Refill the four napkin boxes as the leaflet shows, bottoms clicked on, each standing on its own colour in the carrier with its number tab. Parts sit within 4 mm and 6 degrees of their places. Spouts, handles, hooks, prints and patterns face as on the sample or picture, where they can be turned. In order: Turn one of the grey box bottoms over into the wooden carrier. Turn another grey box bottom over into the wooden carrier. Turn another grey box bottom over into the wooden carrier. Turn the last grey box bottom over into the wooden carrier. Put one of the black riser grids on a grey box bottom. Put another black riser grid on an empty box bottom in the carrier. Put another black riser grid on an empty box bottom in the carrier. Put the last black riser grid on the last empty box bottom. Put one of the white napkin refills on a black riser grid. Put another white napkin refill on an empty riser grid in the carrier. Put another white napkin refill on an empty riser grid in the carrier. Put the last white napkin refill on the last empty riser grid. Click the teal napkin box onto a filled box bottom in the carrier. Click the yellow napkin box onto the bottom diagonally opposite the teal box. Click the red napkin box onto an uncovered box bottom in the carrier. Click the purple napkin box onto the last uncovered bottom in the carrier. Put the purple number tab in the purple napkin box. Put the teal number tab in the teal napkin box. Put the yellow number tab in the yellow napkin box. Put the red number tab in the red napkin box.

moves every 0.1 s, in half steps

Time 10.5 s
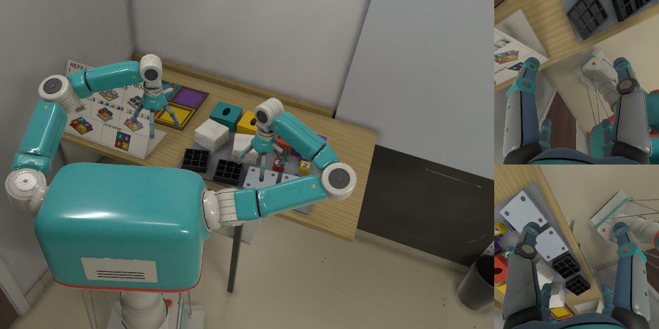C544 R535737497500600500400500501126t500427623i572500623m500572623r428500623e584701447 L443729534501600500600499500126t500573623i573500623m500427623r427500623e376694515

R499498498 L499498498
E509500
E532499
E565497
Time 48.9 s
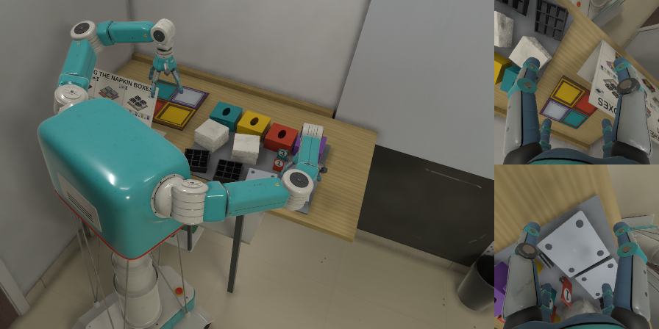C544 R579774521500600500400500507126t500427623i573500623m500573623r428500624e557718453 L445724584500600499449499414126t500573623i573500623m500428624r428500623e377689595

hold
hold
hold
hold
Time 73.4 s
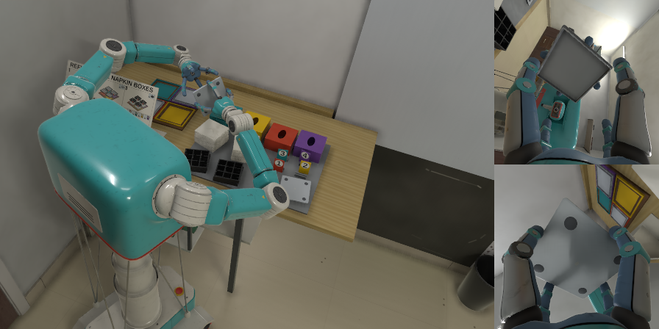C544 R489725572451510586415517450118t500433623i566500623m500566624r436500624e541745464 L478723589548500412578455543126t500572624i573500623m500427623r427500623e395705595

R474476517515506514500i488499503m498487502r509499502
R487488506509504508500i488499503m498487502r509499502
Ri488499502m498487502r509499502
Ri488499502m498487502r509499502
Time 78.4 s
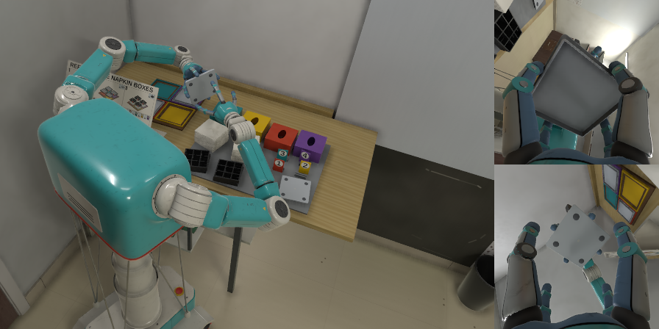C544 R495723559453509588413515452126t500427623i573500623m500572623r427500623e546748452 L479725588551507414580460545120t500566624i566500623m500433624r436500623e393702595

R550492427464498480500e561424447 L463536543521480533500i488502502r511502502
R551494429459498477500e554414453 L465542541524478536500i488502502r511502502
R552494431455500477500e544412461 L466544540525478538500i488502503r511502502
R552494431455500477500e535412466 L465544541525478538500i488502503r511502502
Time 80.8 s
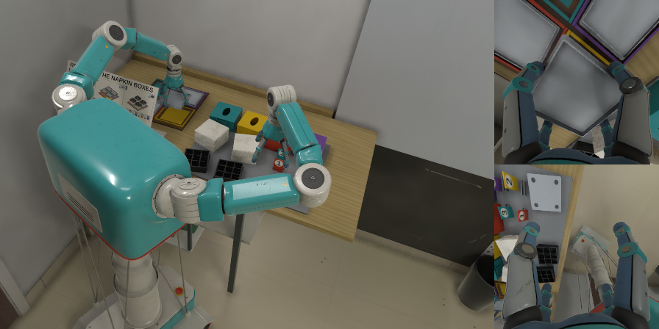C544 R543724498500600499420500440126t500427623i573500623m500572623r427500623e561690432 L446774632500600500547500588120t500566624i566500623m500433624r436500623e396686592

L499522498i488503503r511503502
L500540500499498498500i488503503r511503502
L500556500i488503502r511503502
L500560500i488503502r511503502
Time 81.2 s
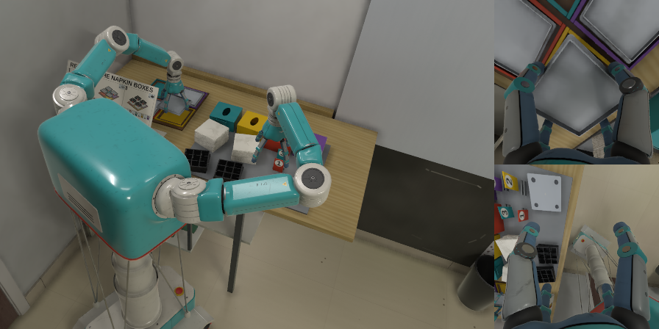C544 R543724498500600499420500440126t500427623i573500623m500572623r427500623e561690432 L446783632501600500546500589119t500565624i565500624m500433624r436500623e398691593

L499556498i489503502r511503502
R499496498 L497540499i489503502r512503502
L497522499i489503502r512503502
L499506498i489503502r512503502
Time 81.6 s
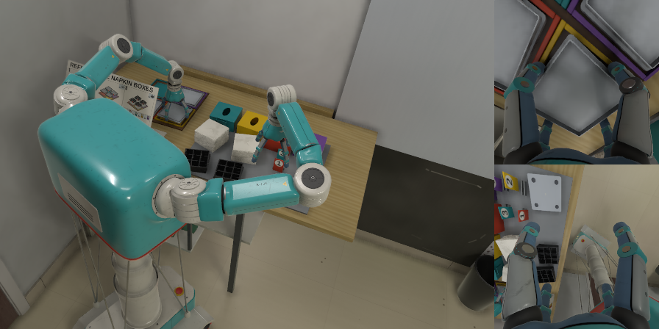C544 R543724498500600499420500440126t500427623i573500623m500572623r427500623e561690432 L446793632501600500546500589119t500565624i565500624m500433624r436500623e400698594

L499500498i489503502r512503502
Li489503502r512503502
Li489503502r512503502
Li489503502r512503502
Li489503502r512503502
L497496499500498500500i489503502r512503502
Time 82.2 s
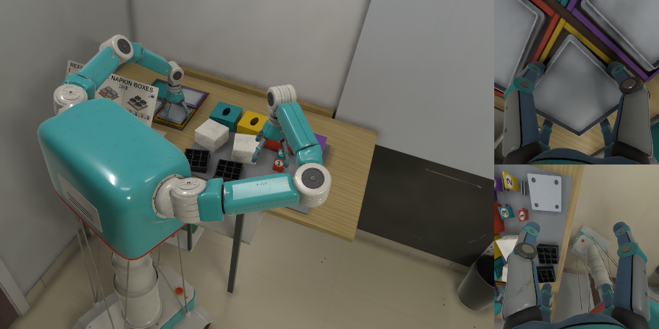C544 R543724498500600499420500440126t500427623i573500623m500572623r427500623e561690432 L446793632501600500546500589119t500565624i565500624m500433624r436500623e400699594

L500496500500494500500i489503502r512503502
L500496500500492500500i489503502r512503502
L499496498501492502500i489503502r512503502
L499496498501494502500i489503502r512503502
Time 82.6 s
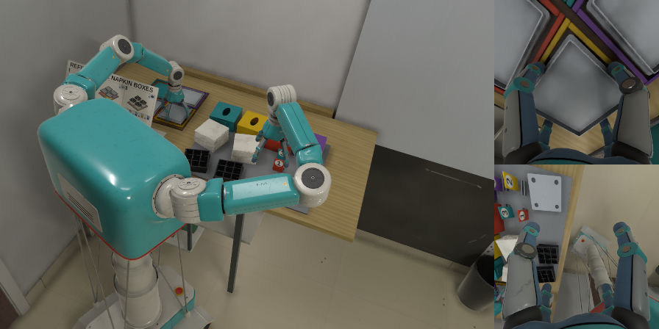C544 R543724498500600499420500440126t500427623i573500623m500572623r427500623e561690432 L447793632500600500541500591119t500565624i565500624m500433624r436500623e401699594

Li490503502r512503503
Li490503502r512503503
Li490503502r512503502
Li489503502r512503502
Li489503502r512503502
Li489503502r512503502
R503504501500502500500e499496498 Lt500497501i495502501m500504501r506502501
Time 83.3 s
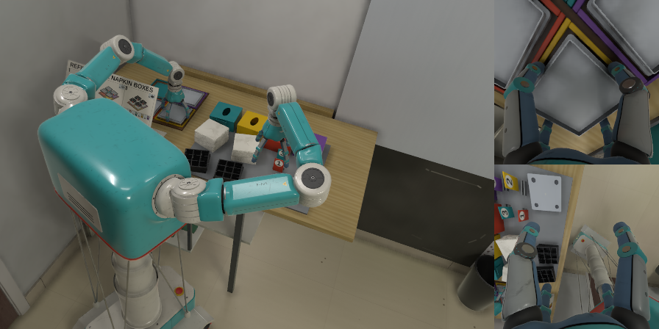C544 R543724498500600499420500440126t500427623i573500623m500572623r427500623e561690432 L447793632500600500541500591119t500565624i565500624m500433624r436500624e401699593

R511516507500508500500e499494498 Lt500499500i500500501m500500501r500500501
R524534517502514499500e499500504 L498492501t500502500i501500500m500498500r498500500
R539556530502522499500 L498486501t500503500i502500500m500497500r497500500
R547572537500528500500 L499472498t500504500i503500500m500497500r497500500
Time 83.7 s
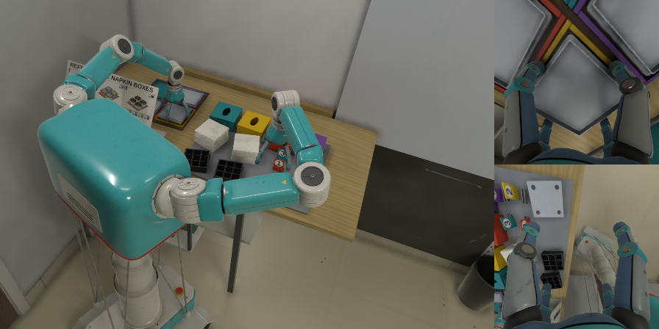C544 R548732502500600500414500449126t500427623i573500623m500572623r427500623e561691433 L446792632500600500541500591123t500567624i567500624m500431624r434500624e401698593

R553580540500532500500 L499454498t500505500i505500500r495500500
R554582539499534498500 L499440498i504500500m500498500r496500500
R554580539501534497500 L497434499r497500500
R553580540502532499500 L497442499i501500500e477476501
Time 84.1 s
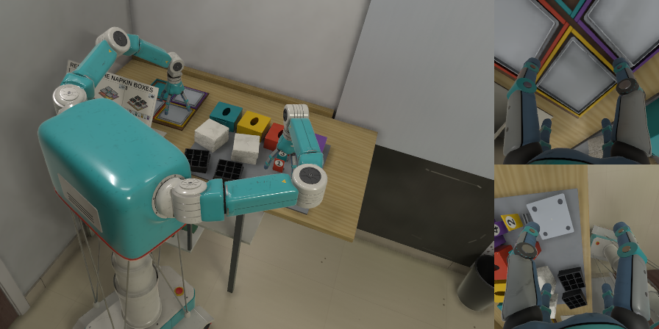C544 R561750512500600500404500472126t500427623i573500623m500572623r427500623e561700440 L447781632500600500541500591126t500572624i572500623m500427624r428500624e398690593

R554582539500532500500 L500456500
R553580540499532498500 L498474501
R550574539501530497500
R541562531502526499500
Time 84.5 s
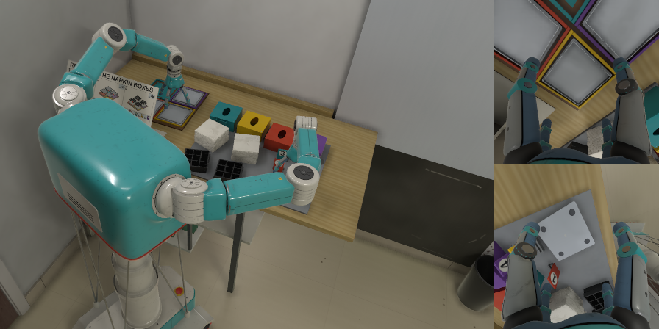C544 R573768521500600499400500496126t500427623i573500623m500572623r427500623e559709451 L447775632500600500541500591126t500572624i573500623m500427624r427500624e395688593

R528542521502518499500
R514522510499510498500
R505506503
hold
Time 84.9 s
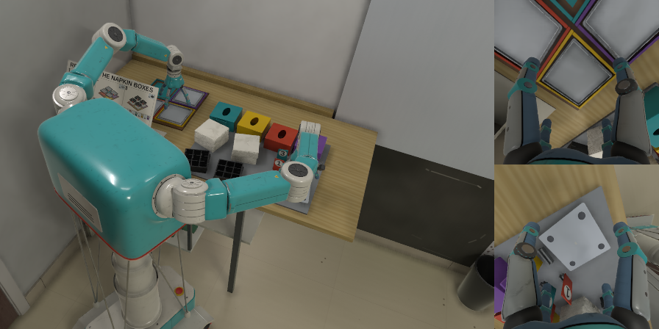C544 R577775524500600499400500506126t500427623i573500623m500572623r427500623e556713456 L446775632500600500541500591126t500572624i573500623m500427624r427500624e395688593

hold
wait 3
R500496500
hold
hold
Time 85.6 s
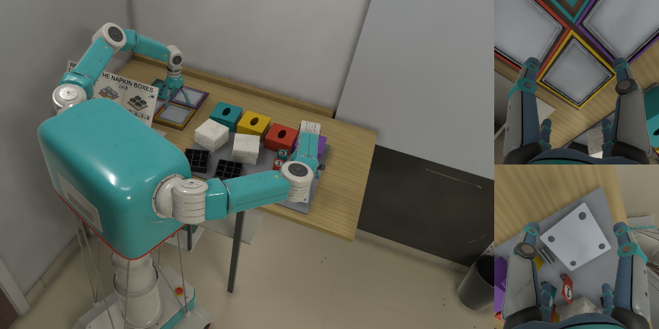C544 R578775524500600499400500505126t500427623i573500623m500572623r427500623e556713456 L446775632500600500541500591126t500572624i573500623m500427624r427500624e395688593

hold
R497500499502500499500
R499506496503500501500
R499512496503502501500
R499520498
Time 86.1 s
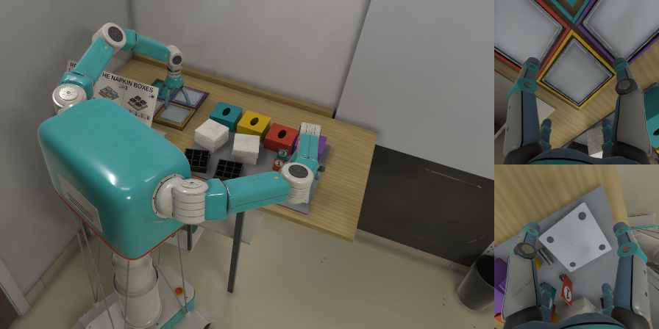C544 R578777524500600501400500506126t500427623i573500623m500572623r427500623e556714456 L446775632500600500541500591126t500572624i573500623m500427624r427500624e395688593

R497540499
R497560499
R499564498
R499554498
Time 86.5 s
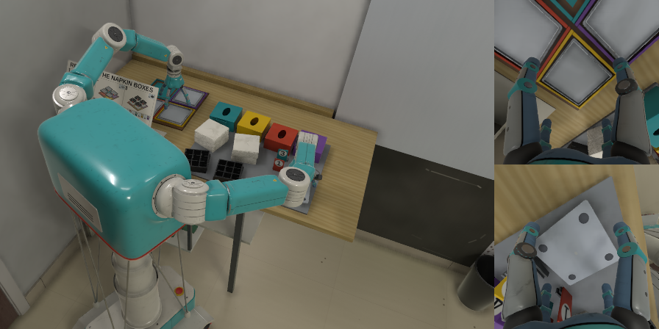C544 R577789524500600501400500506126t500427623i573500623m500572623r427500623e555720457 L446775632500600500541500591126t500572624i573500623m500427624r427500624e395688593

R499534498
R497518499
hold
hold
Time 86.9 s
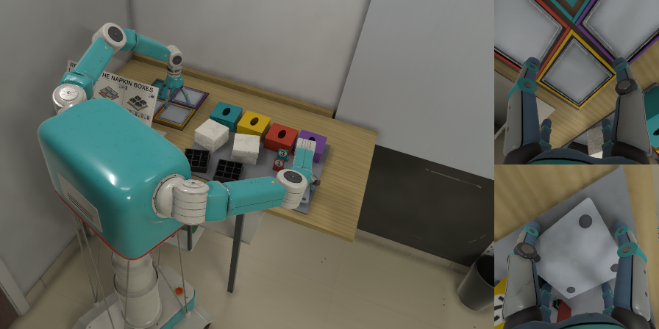C544 R577794524500600501400500506126t500427623i573500623m500572623r427500623e554723458 L446775632500600500541500591126t500572624i573500623m500427624r427500624e395688593

hold
Rt500505500i495500500m500495500r505500500
hold
Rt500505500i495500500m500495500
Rt500504500i496500500m500496500r503500500
Rt500499500i501500500m500495500r502500500
Ri501500500r499500500
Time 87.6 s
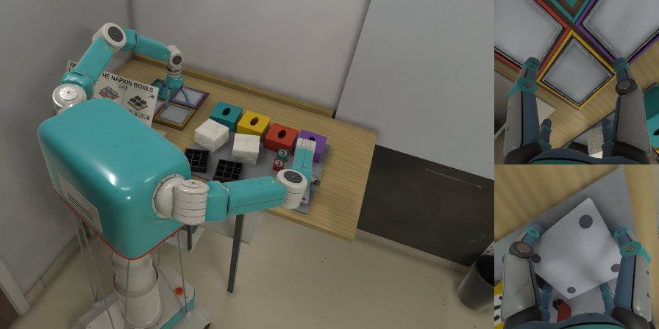C544 R577794524500600501400500506120t500432623i568500623m500565623r432500623e554723458 L446775632500600500541500591126t500572624i573500623m500427624r427500624e395688593

Rt500503501i494500501m500496501r504500501
Rt500509502i487500502m500492502r511500502
Rt500510502i487500502m500491502
Rt500508502r511500502
Rm500491502
hold
Rr511499503
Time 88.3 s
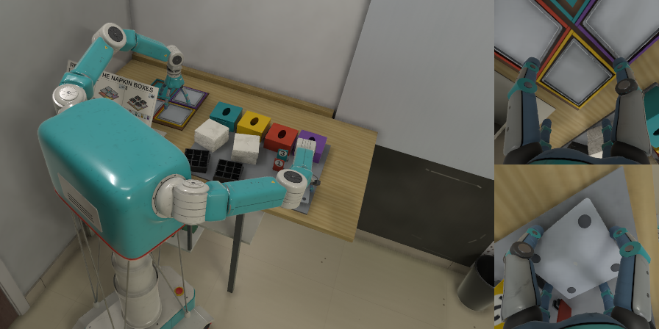C544 R577794524500600501400500506117t500433624i565500623m500564624r433500623e554723458 L446775632500600500541500591126t500572624i573500623m500427624r427500624e395688593

R499492498 L504492492497500497500
R499482498 L510482484493500492500
R499460498 L518466471489500485500
R497434499 L530450455482500476500
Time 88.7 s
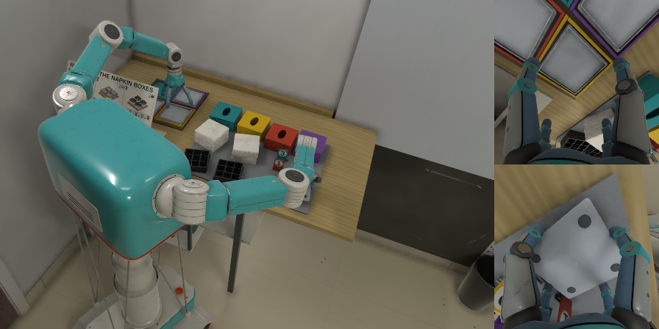C544 R578788524500600501400500506117t500433624i565500623m500564624r433500624e555721457 L450770628509599493541503591126t500572624i573500623m500427624r428500624e393686593

R492414502504500505500i489499503r511499503 L537438444478502469500
R483404505506502511500i489499503r511499503 L542432441475504466500
R466408513509506520500i489499502r511498502 L543432438473504467500
R448416521517510533500i489498502r511498502 L543434438473502467500
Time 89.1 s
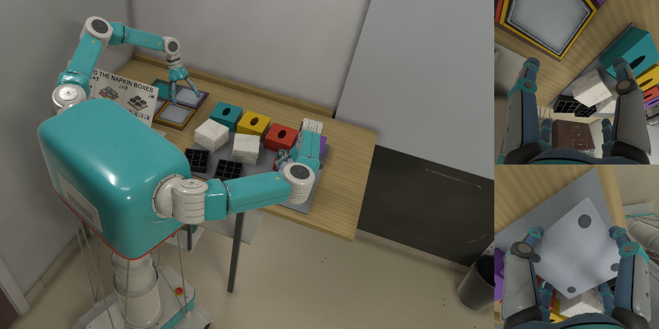C544 R572769527488599507401487509117t500433624i566500624m500564624r433500624e557713455 L460756614532591474545510589126t500572624i573500623m500427624r428500624e385684593

R436420524519512540500i489498502r511498502 L543432438473502467500
R433424527520512542500i489498502r510498502 L543432438475502466500
R431424528522512543500i489498502r510498502 L543434438474502464500
R431426528522512543500i489498502r511498502 L543434438472504465500
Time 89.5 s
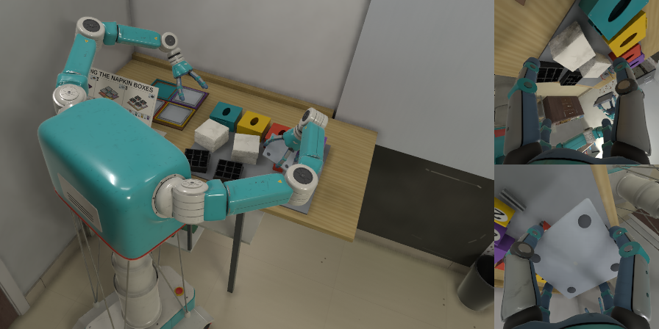C544 R556752533459588525412455513117t500433624i566500624m500564624r433500624e558711452 L471741600554573457549515586126t500572624i573500623m500427624r428500624e379685594

R431426528522512543500i489498502r511498502 L543434438473504467500e490508501
R429426529522512543500i489498502r511498502 L545434437475502466500
R429426527520512544500i489498502r510498502 L545434436474502464500
R429428527520512544500i489498502r511497503 L543434436472502465500
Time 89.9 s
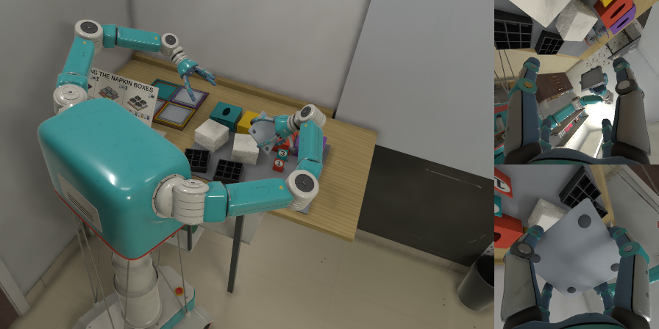C544 R540735540437565542433427511117t500433624i566500624m500564624r433500624e559714449 L481726586568546444555517581126t500572624i573500623m500427624r428500624e377688594

R427426529522512543500i489497502r511497503 L545434437473504467500
R427426529522512543500i489497502r511497503 L545434437475504466500
R429428529522512543500i489497502r511497502 L543436438475502466500
R429426529522512543500i489497502r511497502 L542438441475502468500
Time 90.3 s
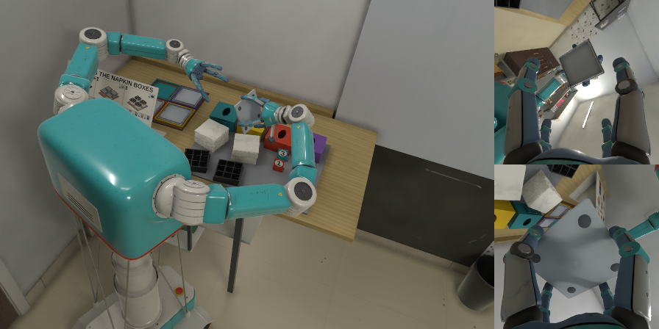C544 R524719548425533557461408502117t500433624i566500624m500564624r433500624e558721448 L492711573575516436562518576126t500572624i573500623m500427624r428500624e380695596

R429428529521512541500i489497502r511497502 L534448449479502473500
R433432527521512540500t500508502i489497502r511497502 L524462463485502480500
R441442521517510534500i489497502m500492502r511497502 L512478479492500488500
R458458513512506524500i489497502r511497502 L503490491
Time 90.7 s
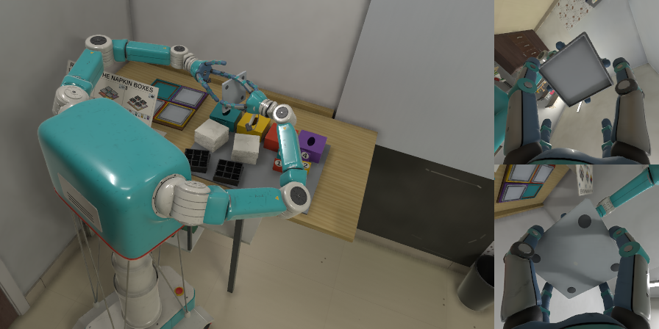C544 R510705553424504565488401491117t500433624i566500624m500564624r433500624e555728451 L497704566575500434565517574126t500572624i573500623m500427624r428500624e384702596

R477476507506504513500i489497502r511497502
R490488503504502505500i489497502r511497502
Ri489497502r511497502
Ri489497502r511497502
Ri489497502r511497502
Ri489497502r511497502
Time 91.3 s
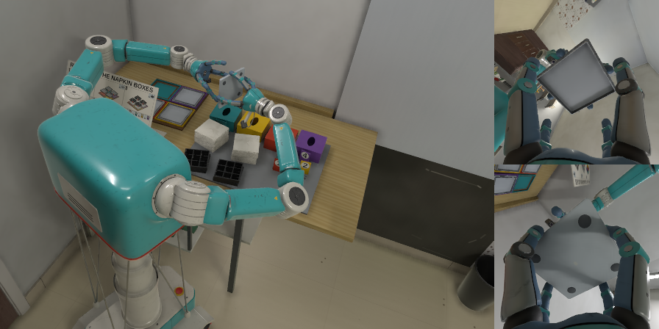C544 R509703554425499566491401489117t500433624i566500624m500564624r433500623e554730452 L497704566575500434565517574126t500572624i573500623m500427624r428500624e384702596

Ri489497502r511497502
R497498499i489497502r511497502
Ri489497502r511496503
R497498497i489496502r511496503
Ri489496502r511496503
Ri489496502m500493501r511496502
Ri489496502r511496502
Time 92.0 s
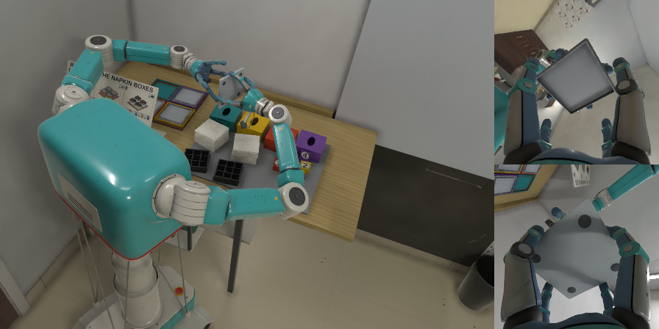C544 R509703554425499566491401489117t500433624i566500624m500564624r433500624e554730452 L497704566575500434565517574126t500572624i573500623m500427624r428500624e384702596

Ri489496502r511496502 L506496492
Ri489496502r511496502 L516496484
Ri489496502r511496503 L526496475502502499500
Ri489496502r511496503 L533496471
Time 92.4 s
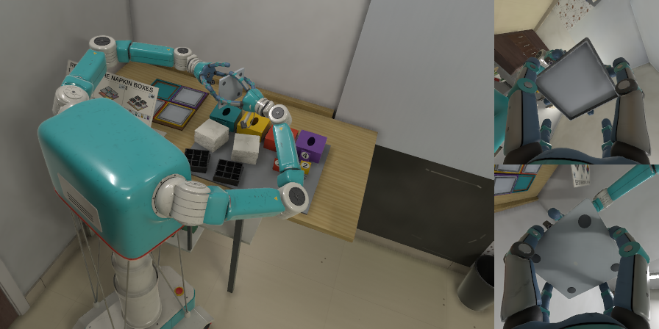C544 R509703554425499566491401489117t500433624i566500624m500564624r433500624e554730452 L501704562575500434565516574126t500572624i573500623m500427624r428500624e388702596

Ri489496502r511496503 L529496472
Ri489496502r511496502 L522498476501500497500
Ri489496502r511496502 L514496483
Ri489496502r511496502 L509496489
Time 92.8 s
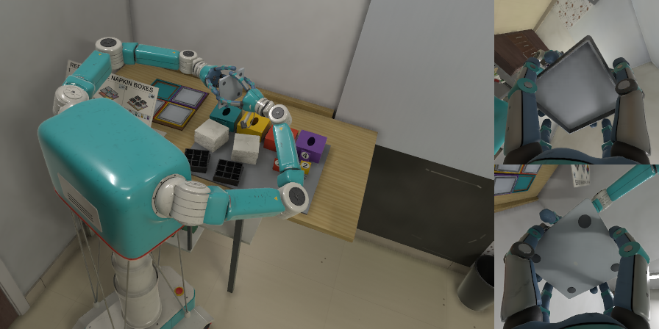C544 R509703554425499566491401489117t500433624i566500624m500564624r433500624e554730452 L506704558575500434566515574126t500572624i573500623m500427624r428500624e394703595

Ri489496502r511496502
Ri489496502r511496502
Ri489496502r511496502
Ri489496502r511496503
Ri489496502r511496503 L499498498t500496500i496500500m500504500r504500500
Ri489496502r511496503 Li495500500m500505500r505500500
Ri489496502r511496502 Lr504500499
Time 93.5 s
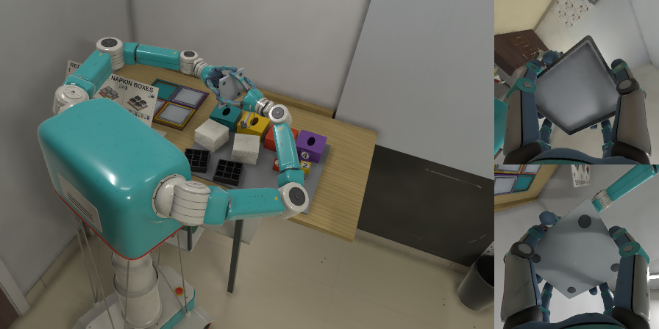C544 R509703554425499566491401489117t500433624i565500624m500564624r433500624e554730452 L506704558575500434566515574125t500569624i569500624m500431624r431500624e394703595

Ri489496502r512496502 Lt500497499i497500499m500503499r503500499
Ri489496502r512496502 Lt500497499i496500499m500498499r503500499
Ri489496502r511496502 Lt500497500i496500500m500498500r504500500
Ri489496502r511496502 Lt500499501i497500501m500505502r503500501
Ri489496502r511496502 Lt500496502i491500503m500512503r510500503
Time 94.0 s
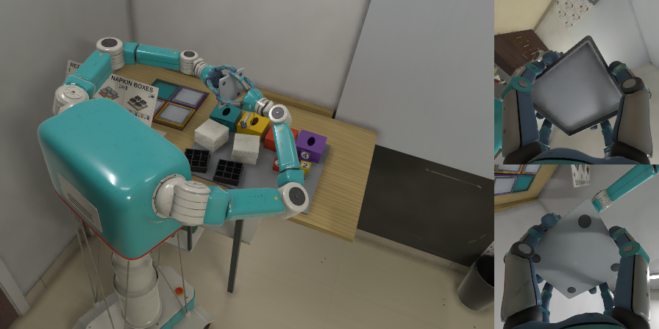C544 R509703554425499566491401489117t500433624i565500624m500564624r433500623e554730452 L506704558575500434566515574121t500566624i566500623m500432624r434500623e394703595

Ri489496502r511496502 Lt500494502i488500503m500514503r513500503
Ri489496502r511496502 Lt500493502m500511502
Ri489496502r512496503
Ri489496502r512496503 Lr511500502
Ri489496502r512496503 Lt500494501
Ri489496502r512496503
Ri489496502r512496502 B499500496
Ri489496502r512496502 B499500490
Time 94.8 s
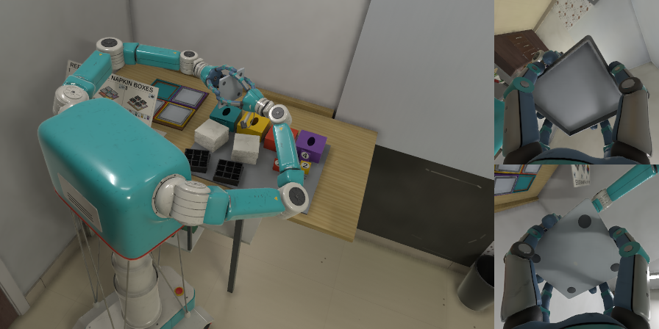C544 R509704554425500567491401489117t500433624i565500624m500564624r433500624e554730452 L507704558575500434566515574120t500566624i565500624m500433624r435500624e395703595

Ri489496502r512496502 B498500482
Ri489496502r511496502 B496500474
R501496496i489496502r512496503 L499496496 B495499468
Ri489496502r512496503 Li489501502r512501502 B495498463
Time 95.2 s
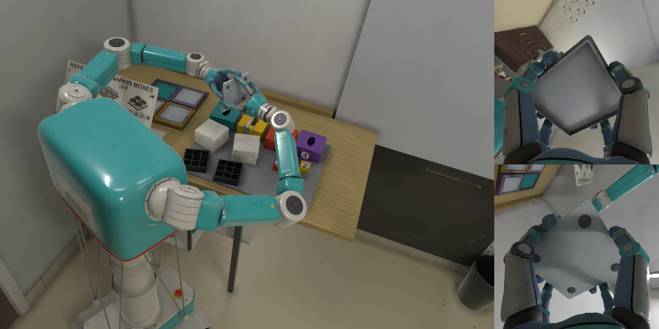C544 R513703547430500572490401490117t500433624i566500624m500564624r433500623e551730442 L511704551570500428571515569120t500566624i565500624m500433624r435500624e402703597

Ri489496502r512496503 Li489501502r512501502 B494496456
Ri489496502r512496502 Li489501502r511501502 B493495450
Ri489496502r512496502 L499498498i489502502r511502502 B493493443
Ri489496502r512496502 Li489502502r511502502 B492492436
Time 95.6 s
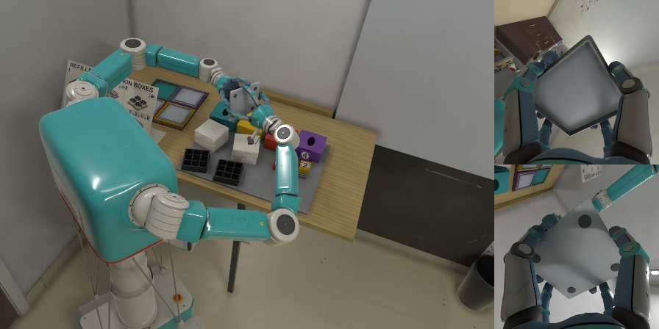C544 R520703533441500581489401491117t500433624i566500624m500564624r433500624e544730424 L519704537559500419580515559120t500566624i565500624m500433624r435500624e418703598

R501498497i489496502r511496502 L502498499i489502502r511502502 B491490429
R501498497i489496502r511496502 Li489502502r511502502 B491488420
Ri489496502r512496503 L499496498i489502502r511502502 B491486413
Ri489496502r512496503 L502498499i489502502r511502502 B491484409
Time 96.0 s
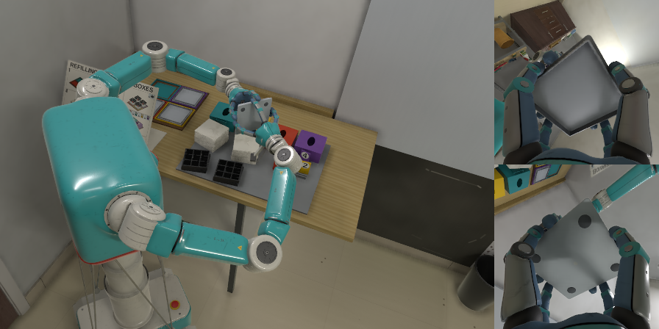C544 R528703513457499590488401493117t500433624i566500624m500564624r433500623e530730402 L527704517543500410589515543119t500566624i565500624m500433624r435500624e439703596

Ri489496502r512496503 Li489502502r511502502 B490482404
Ri489496502r512496502 L499498499i489502502r511502502 B490479402
R499498499i489496502r512496502 Li489502502r511502502 B490477399
Rt500507501i489496502r512496502 Li489502502r511502502 B489474398
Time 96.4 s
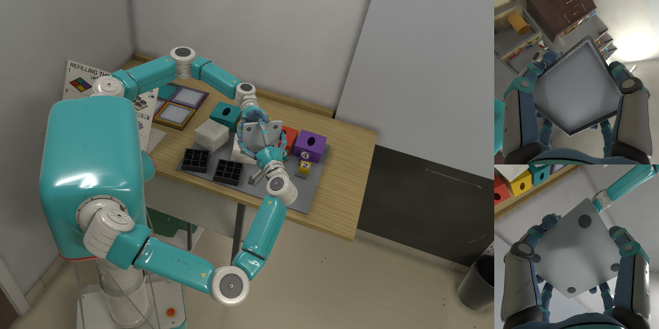C544 R532703487479500598486401497117t500433624i566500624m500564624r433500623e508730378 L533704491521500402597515520119t500566624i565500624m500433624r435500624e465703588

R501498498i489496502r512496503 Li488503502r511503502 B489472399
Ri489496502r511496503 Li488503502r511503502 B489469397
Ri489496502r512496503 Li489503502r511503502 B489466401
Ri489496502r512496503 Li489503502m500510502r512503502 B489463405
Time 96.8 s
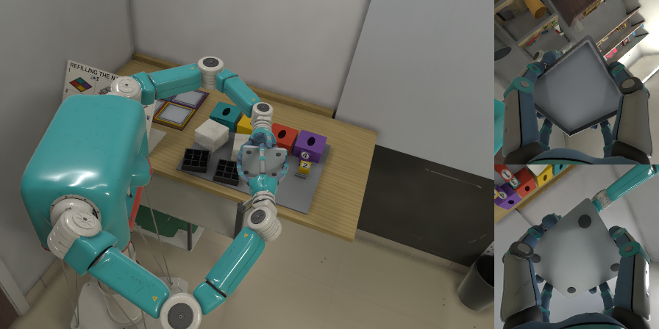C544 R531703459504499600486401500117t500433623i566500623m500564624r433500624e481730360 L533704463496500400599515496119t500566624i565500624m500433624r435500624e491703574

Ri489496502r512496502 Li489503502r511503502 B489460406
Ri489496502r512496502 Li489503502r511503502 B490457413
Ri489496502r512496502 Lt500493501i489503502r511503502 B490454420
Rt500508502i489496502r511496503 L500498500i489503502r511503502 B490452427
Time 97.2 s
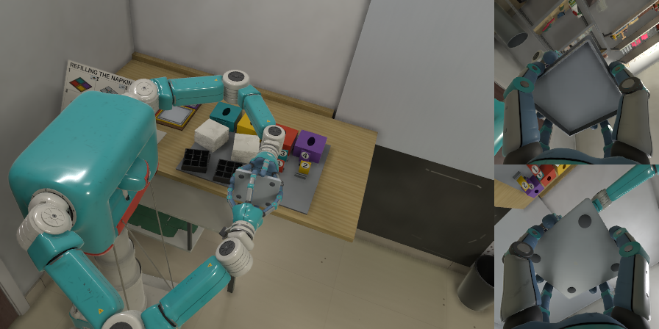C544 R525703433527499596486401503117t500433623i566500623m500564624r434500624e453730348 L527704437473500404595515473119t500566624i565500624m500433623r435500624e513703554

Ri489496502r511496503 Li489503502m500509502r512503502 B490449435
Rt500507502i489496502r511496503 Li488503502r512503502 B490446439
Ri489496502r512496502 L500498500i488503502r512503502 B490444445
Ri489496502r512496502 Li488503502r512503502 B491442446
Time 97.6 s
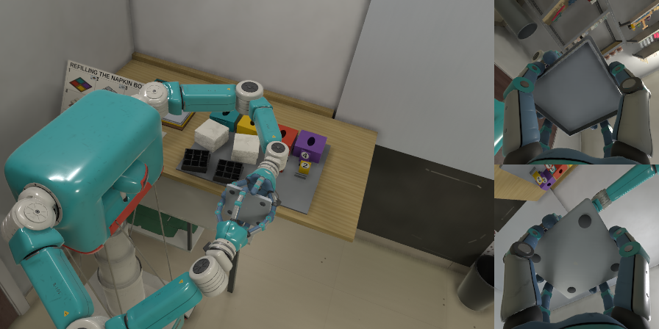C544 R519704420540499592487401505117t500433624i566500623m500564624r433500624e436730346 L522704423460500408591515461119t500566624i565500623m500433623r435500624e523703542

Rt500508502i489496502r511496502 Li488503502r512503502 B492442442
Ri489496502r511496502 Li488503502r512503502 B495440448
R500498500i489496502r511496502 Li488503502r512503502 B497439454
Rt500507501i489496502r511496502 Lt500493502i488503502r511503502 B500437467
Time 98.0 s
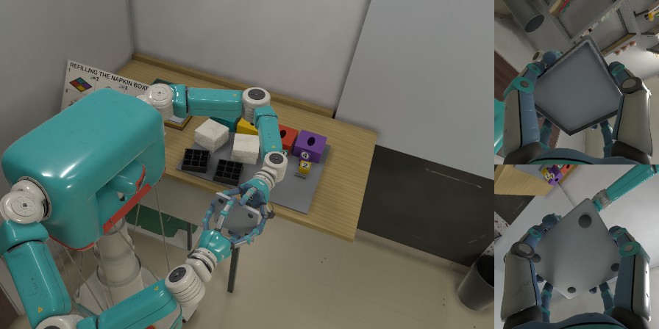C544 R512703411549499587488401506117t500433624i566500623m500564624r434500624e422730345 L515704414451500413586515451119t500566624i565500623m500433623r435500624e528703531

Ri489496502r511496502 Li488503502r511503502
Ri489496502r511496502 L497496506i488504502r511504502 B497436484
R496496500i489496503r511496503 Li488504502m500509502r512504502 B484435493
Ri489496503r511496503 Li488504502r512504502 B468437480
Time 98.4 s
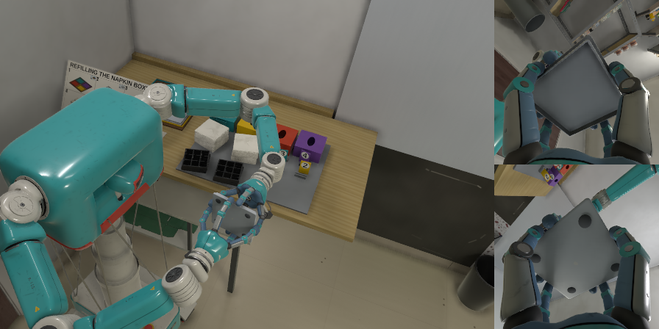C544 R509704413549499587488401506117t500433623i566500623m500564624r434500623e418730348 L512705416451500413586516452119t500566624i565500623m500433623r435500624e524703535

Ri489496502r511496503 Li488504502r512504502 B458439473
Ri489496502r511496503 Li488504502r512504502 B456440472
Ri489496502r511496502 Li488504502r512504502 B460441471
Ri489496502r511496502 Li488504502r512504502 B470442470
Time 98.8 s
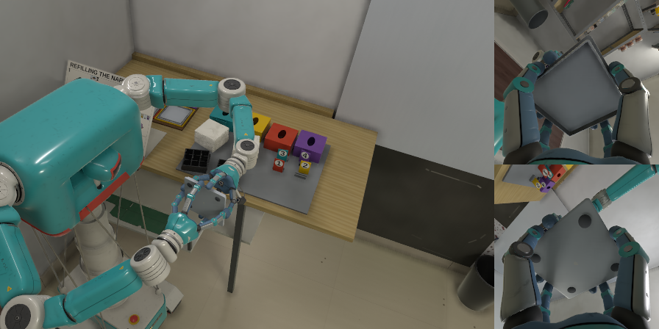C544 R490703424549499587487401506117t500433623i566500624m500564624r433500624e401730357 L493704427451500413586515452119t500566624i565500623m500433623r435500624e506703544

Ri489496502r511496502 Li488504502r512504502 B485442470
Ri489496502r511496502 Li488504502m500508502r512504502 B498442475
Ri489496502r511496502 Li488504502r512504502 B502442486
Ri489496502r511496503 L502500496i488504502r512504502 B504441517
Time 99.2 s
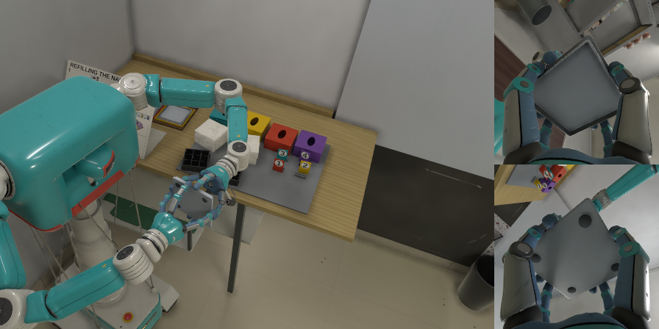C544 R485704422552499586488401506117t500433623i566500624m500564624r434500624e392730359 L488704425449500414585515449120t500566624i565500623m500433623r435500624e504703542

R499494508i488496502r511496502 Li488504502r512504502 B504441540
R497494512i488496502r511496502 L497494514500500500500i488504502r512504502 B501443542
R498498500i489496502r511496502 Li488504502r512504502 B500446540
Ri489496502r511496502 Li488504502r512504502 B501449544
